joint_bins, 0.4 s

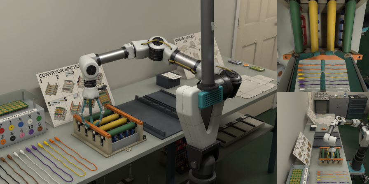R joints 114 -12 -107 62 -64 81 99, 500 249 114, 0 0 -100, -87 50 0, 26, tips 0 -19 199, 16 8 199, -18 10 200. Torso joints 275. Base. Camera -959 1253 1033, 69 -61 -39, -66 -75 1

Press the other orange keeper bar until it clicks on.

128 128 128 128 128 128 128 52 128 124 128 132 131 128 126 129 128 128 128 128 128
